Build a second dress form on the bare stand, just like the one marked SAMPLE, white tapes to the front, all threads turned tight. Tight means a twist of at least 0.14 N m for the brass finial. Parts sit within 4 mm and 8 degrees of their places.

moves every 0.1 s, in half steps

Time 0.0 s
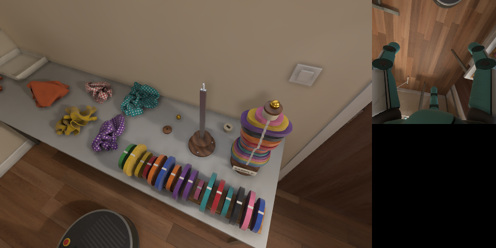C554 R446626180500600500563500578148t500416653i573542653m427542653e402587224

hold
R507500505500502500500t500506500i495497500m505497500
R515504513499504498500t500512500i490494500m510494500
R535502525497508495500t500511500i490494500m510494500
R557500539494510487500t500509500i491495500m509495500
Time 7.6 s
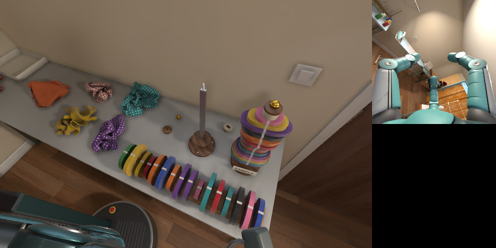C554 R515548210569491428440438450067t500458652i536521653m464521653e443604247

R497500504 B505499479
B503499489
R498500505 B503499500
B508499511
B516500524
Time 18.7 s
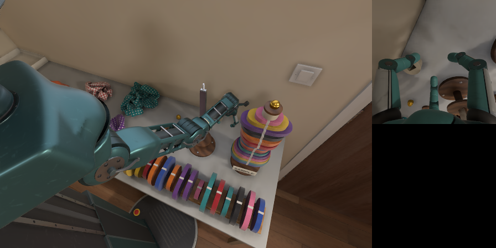C554 R543704397499600500464499407067t500458652i536521653m464521653e491635336

hold
hold
hold
R502498499
R499498498 B500500500
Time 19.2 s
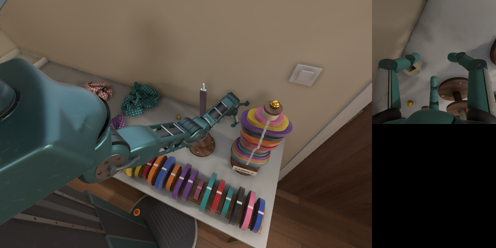C554 R544704397499600499464499407067t500458652i536521653m464521653e492634335

R502494495
R503486487
R506468479498500501500
R506450471495498503500
R505428464489494505500
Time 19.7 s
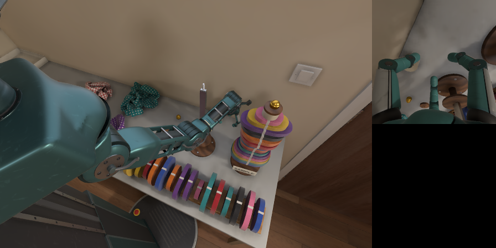C554 R545698393499600498465498406067t500458652i536521653m464521653e491637333

R499412462487492506500
R499398467487488504500
R498392470490482503500
R501388475495474498500
R500390478500470496500
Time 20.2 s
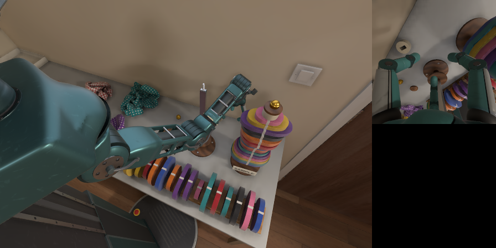C554 R545675385497599490475490404067t500458652i536521653m464521653e494635332

R504396485507466492500
R508404489511464490500
R511414495514466487500
R512420496515466486500
R512428496517468485500
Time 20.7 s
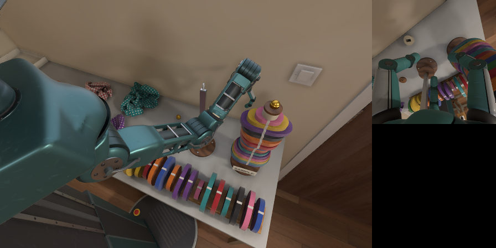C554 R547651382509600499504499400067t500458652i536521653m464521653e499630332

R513428498518470482500
R514428497520472481500
R514428497519472480500
R515428495521474479500
R515428495523474478500
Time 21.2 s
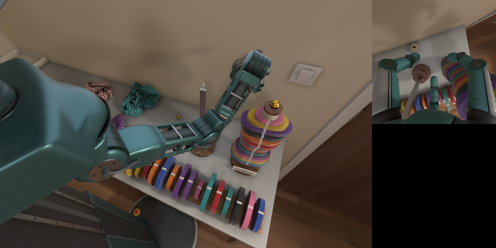C554 R550632382524595520531512406067t500458652i536521653m464521653e505627329

R515426490523476478500
R514422487522478476500
R513420480523480475500
R512420474525482474500
R512418465524484472500
